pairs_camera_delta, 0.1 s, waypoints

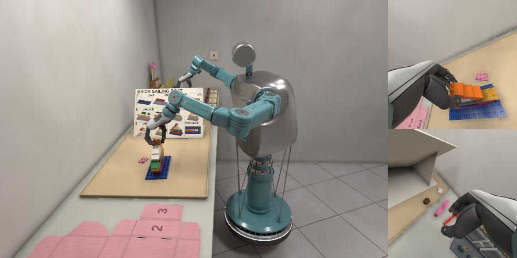R -63 -256 1661, 5 92 39, -100 6 0, 40, tips 15 19 124, 21 74 125, 4 74 125. L -170 56 1093, 0 89 46, 93 -16 32, 30, tips 10 -22 124, 23 -68 126, 4 -65 124. Base. Camera 617, -5 -92 -40

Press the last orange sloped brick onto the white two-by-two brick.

R: position x=+0 y=+0 z=+0 rotation rx=-0.2 ry=+0.0 rz=-0.2 grip=+1 thumb thumb_x=+0 thumb_y=+0 thumb_z=+0 index index_x=+0 index_y=+0 index_z=+0 middle middle_x=+0 middle_y=+0 middle_z=+0 | L: position x=+0 y=-3 z=+0 rotation rx=-0.2 ry=+1.3 rz=+0.3 grip=+12 thumb thumb_x=+3 thumb_y=+3 thumb_z=+0 index index_x=-1 index_y=-8 index_z=-1 middle middle_x=+0 middle_y=-12 middle_z=+1 | base forward=+0 left=+0 turn_left=+0.0
